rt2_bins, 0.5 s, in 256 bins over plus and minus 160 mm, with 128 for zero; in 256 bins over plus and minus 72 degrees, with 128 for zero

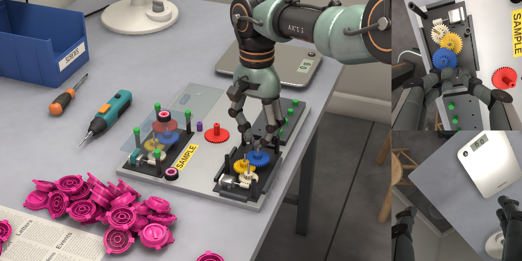R 622 -18 216, 0 0 -100, 0 100 0, 126, tips 0 -75 146, 12 74 147, -12 74 147. L 295 353 57, -9 7 -99, 95 31 -7, 11, tips 0 15 146, 12 -14 147, -12 -13 147. Base. Camera -415 923 735, 69 -43 -59, -55 -83 -4

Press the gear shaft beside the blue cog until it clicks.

0 128 128 128 128 128 128 0 128 128 128 128 128 128 128 128 128 121 127 145 128 113 139 230 128 128 128 128 128 128 128 128 128 128 128 128
